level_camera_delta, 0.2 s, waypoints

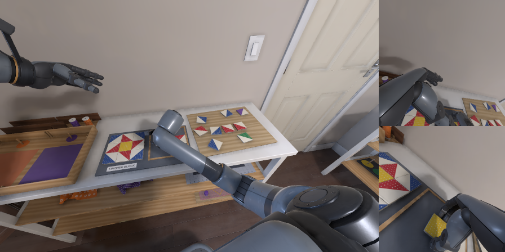R -106 506 458, -1 100 0, -23 0 97, 48, tips 16 7 123, 26 72 124, 6 70 125, -13 42 58. L -290 193 399, 77 58 25, 42 -17 -89, 96, tips 17 13 122, 29 -106 124, 6 -107 125, -18 -107 121. Camera 531, 0 68 73, 100 0 0

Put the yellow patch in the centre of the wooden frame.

R501500500500500500505t500497500i500503500m500503500r500500500 L500500500
